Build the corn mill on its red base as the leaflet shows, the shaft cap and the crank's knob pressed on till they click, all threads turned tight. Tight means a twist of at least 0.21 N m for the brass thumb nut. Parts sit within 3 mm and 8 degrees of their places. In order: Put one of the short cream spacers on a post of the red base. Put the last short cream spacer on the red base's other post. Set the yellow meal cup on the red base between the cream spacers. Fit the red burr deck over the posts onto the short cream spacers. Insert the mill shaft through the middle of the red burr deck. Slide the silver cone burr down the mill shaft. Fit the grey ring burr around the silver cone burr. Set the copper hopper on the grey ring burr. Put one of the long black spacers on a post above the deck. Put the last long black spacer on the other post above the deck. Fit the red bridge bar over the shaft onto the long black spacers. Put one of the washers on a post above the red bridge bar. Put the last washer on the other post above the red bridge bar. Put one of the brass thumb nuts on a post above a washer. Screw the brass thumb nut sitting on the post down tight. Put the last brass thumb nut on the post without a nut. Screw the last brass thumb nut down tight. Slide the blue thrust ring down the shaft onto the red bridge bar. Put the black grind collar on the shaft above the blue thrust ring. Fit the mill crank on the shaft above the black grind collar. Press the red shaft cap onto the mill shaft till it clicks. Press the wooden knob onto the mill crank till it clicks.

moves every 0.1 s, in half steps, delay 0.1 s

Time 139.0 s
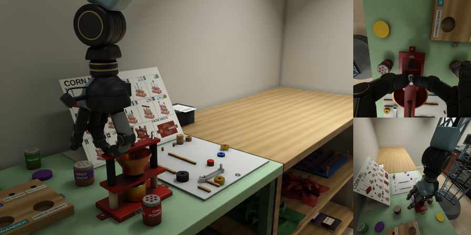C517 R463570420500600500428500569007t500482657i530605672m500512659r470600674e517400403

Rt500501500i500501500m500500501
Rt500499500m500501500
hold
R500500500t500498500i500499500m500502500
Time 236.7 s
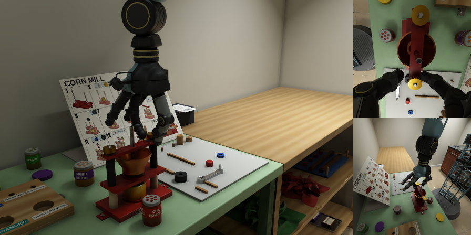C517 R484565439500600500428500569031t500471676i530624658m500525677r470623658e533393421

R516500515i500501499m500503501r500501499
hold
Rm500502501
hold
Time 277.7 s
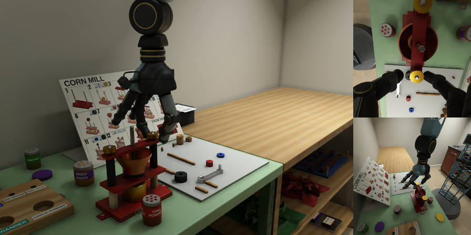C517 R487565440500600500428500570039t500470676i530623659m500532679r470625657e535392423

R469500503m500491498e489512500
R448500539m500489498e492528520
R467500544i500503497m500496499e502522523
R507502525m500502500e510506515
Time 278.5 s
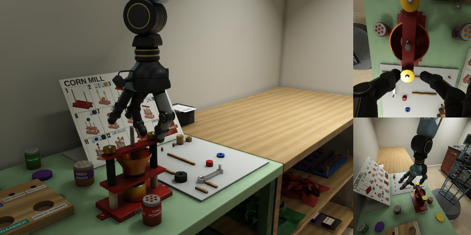C517 R485565446500600500428500569039t500465677i530622659m500527678r470625657e535395425

R528500496t500509498e511488500
R546498457t500510498e505474479
R531498450t500504500e495480474
R495498474t500499500e487494483
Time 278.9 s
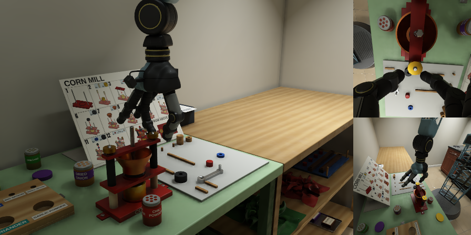C517 R491566444500600500428500569032t500473675i530622659m500528678r470625657e538393426

R470502481t500497501e482506487
R469502473m500494498e481506484
R482498464m500494498
R495498463m500492498
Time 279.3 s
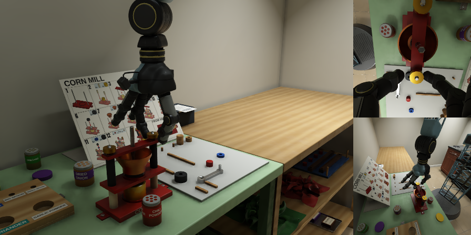C517 R487566440500600500428500569038t500471676i530622659m500532679r470625657e535392423

R500500477t500499500m500491498
Rm500488498
R503500497m500489498
Rm500488497
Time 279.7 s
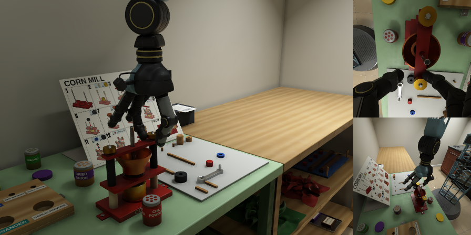C517 R486565436500600500428500569038t500471676i530622659m500532679r470625657e533392420

hold
R486502514m500487497
R457502539m500486497
R454500549m500488497
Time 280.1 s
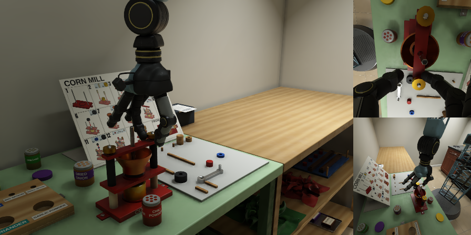C517 R484566438500600500428500569031t500470676i530622659m500525677r470625657e533392420

R487500535m500501500
R522500519m500507502
R535498525t500504499m500508502
R527500537t500505499
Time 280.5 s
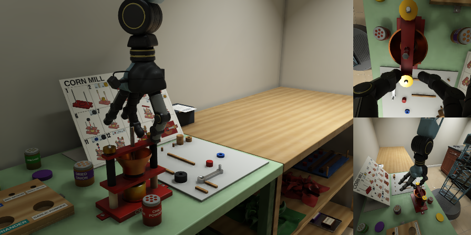C517 R482565443500600500428500569034t500466677i530622659m500524677r470625657e534395424

R514500544t500507498
R520500518t500508498
R541498474t500509498m500501500
R542500452t500508498
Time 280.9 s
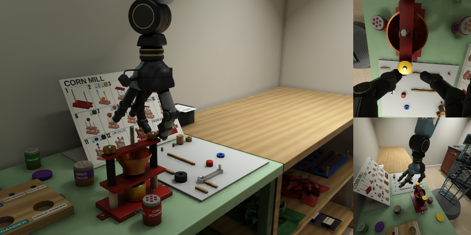C517 R487566448500600500428500569034t500469676i530622659m500527678r470625657e537395427

R512498464t500501500
R480500482t500498501
R468502478m500495499
R475500469m500494499
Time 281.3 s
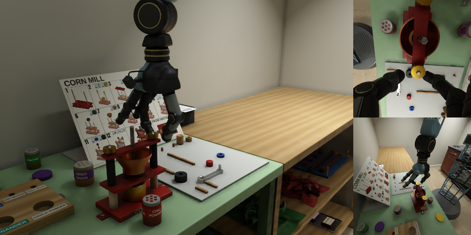C517 R489566442500600500428500570037t500472676i530622659m500532679r470625657e536392423

R485498461
R479500484t500499500m500491498
R454502526m500489498e494524517
R454500547m500491498e500528528
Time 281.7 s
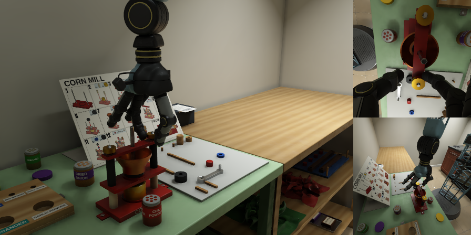C517 R484565438500600500428500569034t500471676i530622659m500528678r470625657e533392420

R487500535m500499500e508512522
R524500519m500503501e516496513
R537500525t500504499e521494516
R528500536t500505499e520498520
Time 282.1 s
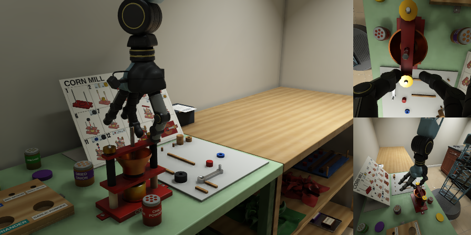C517 R482565443500600500428500569036t500466677i530622659m500525678r470625657e534395424

R514500544t500507499e519504523
R518498519m500501500e513496512
R541500474t500509498e508478488
R541498450t500508498e499474475
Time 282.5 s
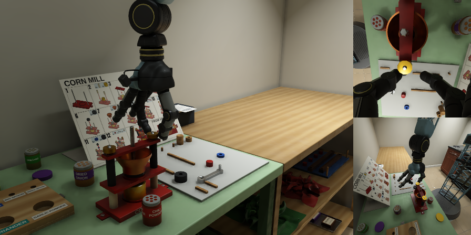C517 R487565449500600500428500569035t500469676i530622659m500527678r470625657e538395428

R513500461t500501500e492488479
R480498482t500498501
R466502478
R470500466t500498500m500495498
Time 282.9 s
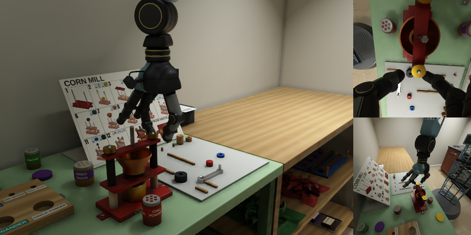C517 R489566443500600500428500570036t500472676i530622659m500531679r470625657e537392424

R485498461m500494498
R489500476m500492498
R481500505m500491498
R482500526m500491498
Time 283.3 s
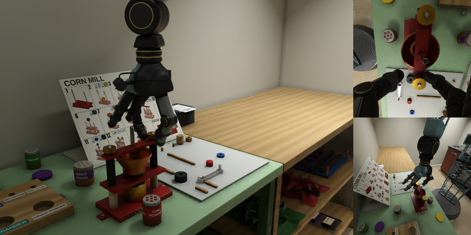C517 R485566437500600500428500569036t500471676i530622659m500530678r470625657e533392420

R502500535m500496499
R517500528m500502501
R516500515
Rm500503501
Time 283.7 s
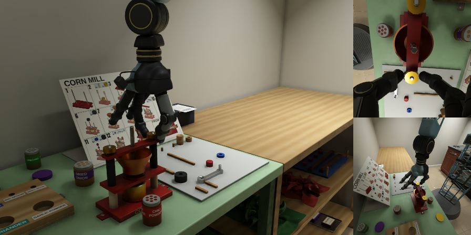C517 R486566443500600500428500569032t500471676i530622659m500525678r470625657e535394424

hold
hold
R500498500
hold
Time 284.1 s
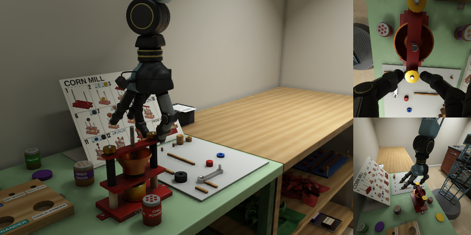C517 R486566443500600500428500569033t500471676i530622659m500527678r470625657e535394424

hold
R499500498
R489500487
R480500475
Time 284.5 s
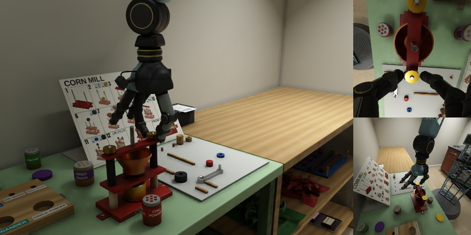C517 R486565443500600500428500569033t500471676i530622659m500527678r470625657e535393424

R495500463
R518500468
R524498491
R515498518
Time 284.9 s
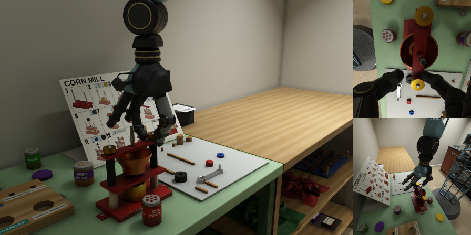C517 R486565437500600500428500569036t500470676i530622659m500530679r470625657e533392420

R516502532
R525502533m500494499
R536500521m500493498
R531500514m500492498
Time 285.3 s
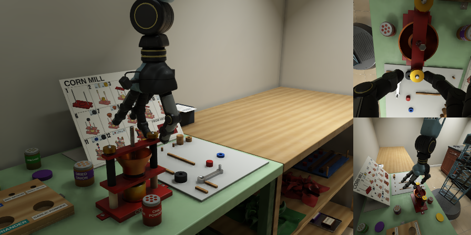C517 R489566442500600500428500569039t500470676i530622659m500533679r470625657e535392423

R495500532m500491498
R457500550m500490498
R454500532m500496499
R478500493m500502500e492506496
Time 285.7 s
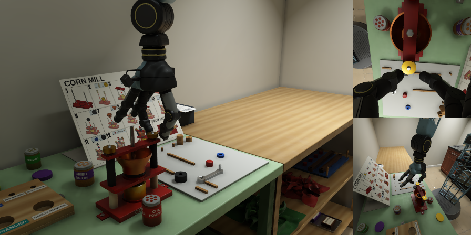C517 R486565449500600500428500569032t500469676i530622659m500524677r470625657e537394426

R483498466m500503501e486498484
R471500462t500503500m500503501e479500478
R459502475t500504499e478506481
R461500482t500507499e482506485
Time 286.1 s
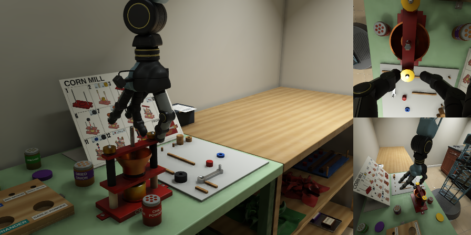C517 R483566444500600500428500569039t500465677i530622659m500527678r470625657e535395425

R504498471t500509498e494490483
R545498455t500510498
R549500471t500505499
R526498505t500499500
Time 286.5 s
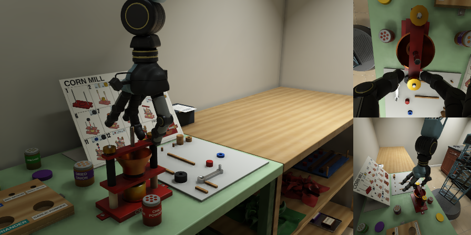C517 R485566437500600500428500569033t500473675i530623659m500529678r470625657e533393421

R516502530
R527500537m500494498
R536498521m500494498
R532498512m500492498
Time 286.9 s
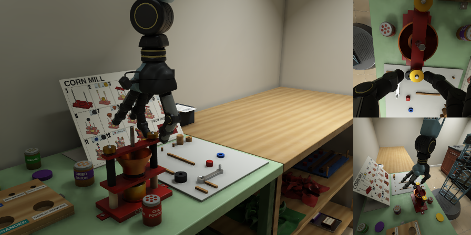C517 R489565442500600500428500569038t500471676i530623659m500532679r470625657e536392423

R492500531m500491498
R457502550m500490498
R454500532m500495499
R478500493m500501500
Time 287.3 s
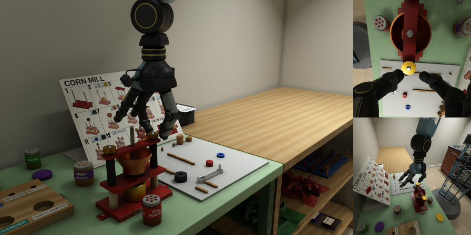C517 R486566449500600500428500569032t500470676i530623659m500524677r470625657e538394427

R482498464m500503501
R470500460m500503501
R458500473
R463500486t500506499
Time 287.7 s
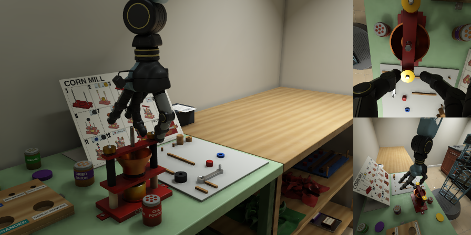C517 R483566444500600500428500569038t500465677i530623659m500527678r470625657e535395425

R505500473t500508499
R545498454t500509498
R549498471t500505499
R526498505t500500499
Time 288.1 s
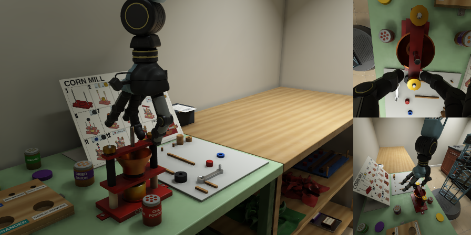C517 R485565437500600500428500569033t500472676i530623659m500528678r470625657e533393421

R516502532t500498500
R527502537m500496499e523502528
R536500523m500494499e521498522
R537498508m500492498e518492513
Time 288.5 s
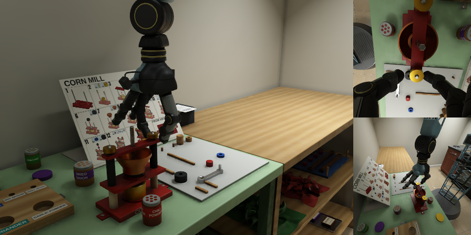C517 R489566442500600500428500569039t500471675i530623659m500533679r470625657e536392423

R522500501m500491498e508494504
Re503498501
R503500497m500490498
Rm500489497
hold
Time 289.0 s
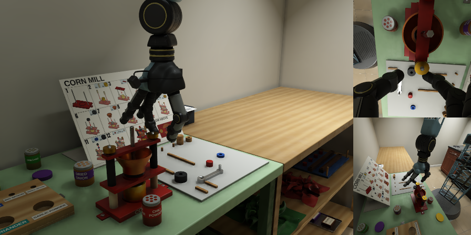C517 R493565443499600500428499570038t500471675i530623659m500532679r470625657e538391425

R485500512m500488497
R458500541m500487497
R448500543m500489497
R466500513m500500499
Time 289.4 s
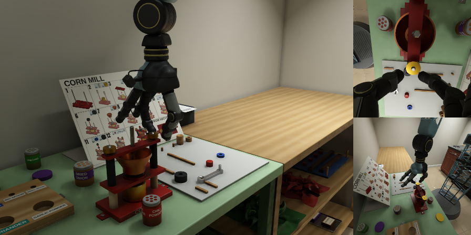C517 R488565448500600500428500569027t500471675i530623659m500521676r470625657e538393426

R483500477m500506502
R476498460t500503500m500508502
R463500465
R457502482t500505500
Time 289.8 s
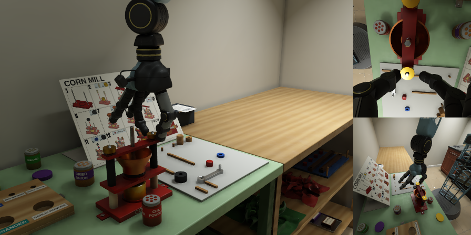C517 R484565445500600500428500569037t500466677i530623659m500526678r470625657e536395426

R480500482t500508499
R528500460t500509498
R549498458t500508498
R537498486t500502499
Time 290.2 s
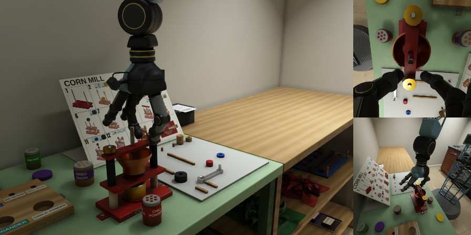C517 R484566438500600500428500569033t500472676i530623659m500527678r470625657e533394422

R517498522t500498500
R520502535m500496499
R533500531m500495499
R537498514m500494499
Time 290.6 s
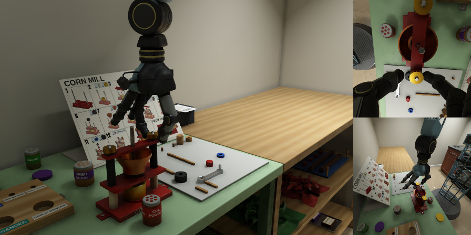C517 R488566442500600500428500569038t500471675i530623659m500532679r470625657e535392422

R516500520m500491499
R472502545e508522527
R452502543m500492498e499528526
R466500513m500500499e494514507
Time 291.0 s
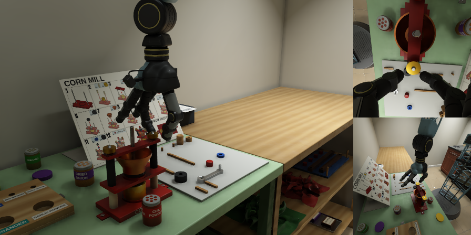C517 R488565448500600500428500569032t500471676i530623659m500525678r470625657e538393426

R483498477m500502500
R477498462m500503501
R463500465t500503500m500502501
R457502482t500506499
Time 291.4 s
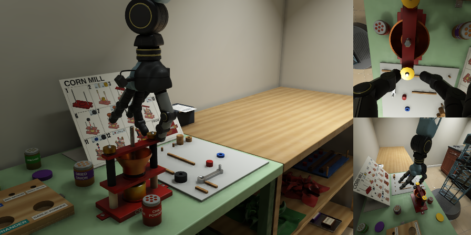C517 R484565445500600500428500569038t500466677i530623659m500526678r470625657e536395426

R480500480t500508499
R528498460t500509498
R551498460t500508498
R538498488t500502500
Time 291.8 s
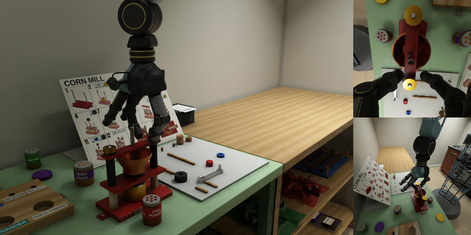C517 R484566438500600500428500569032t500472676i530623659m500527678r470625657e533394422

R518500521t500498500
R520502535m500496499
R533500531
R538498516m500494498
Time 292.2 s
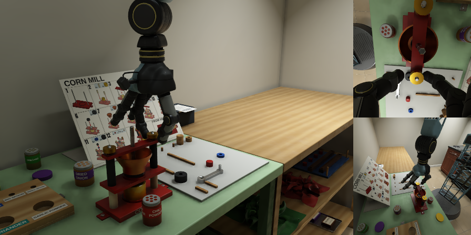C517 R488566441500600500428500569038t500471676i530623659m500532679r470625657e535392423

R516500520m500491498
R472500545m500491498
R452502543m500492498
R467500514m500499500
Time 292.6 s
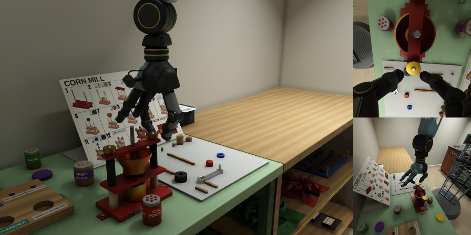C517 R488565448500600500428500569032t500470675i530623659m500525677r470625657e538393426

R483500477m500502501
R477498462m500503501
R463500465t500503500
R457500482t500506499e482508487
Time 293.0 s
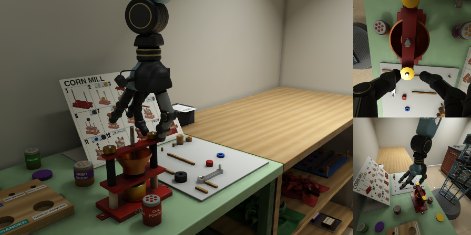C517 R484565445500600500428500569037t500466676i530623658m500526678r470625657e536395425

R472500487t500508499m500501500e489506493
R506500481t500509499e497494491
R528498483t500509498e505484492
R537498503e515488505
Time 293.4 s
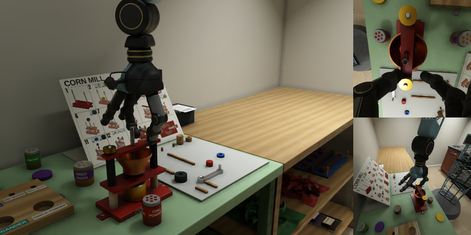C517 R481566441500600500428500569033t500471676i530623658m500527678r470625657e533395423

R530500519500484500500t500499500e523496521
R517502517500454500500e525504531
R505502507500430500500t500497501e525508533
R499500498500420500500e525510533
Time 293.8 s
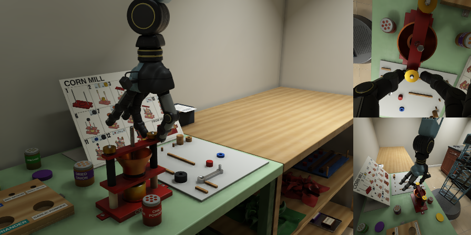C517 R486566443500600500416500554032t500472676i530623658m500527678r470625657e537394426

R499500498499420498500
R501500502500420500500t500499500
R501500502500438500500
R502500499500468500500
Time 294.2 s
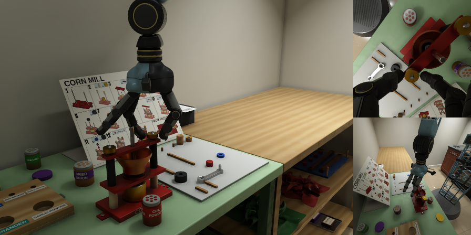C517 R486566443500600500400500501034t500471676i530623658m500527678r470625657e542396432

hold
hold
hold
Rt500502500i500502498m500498500
Rt500505500m500495500
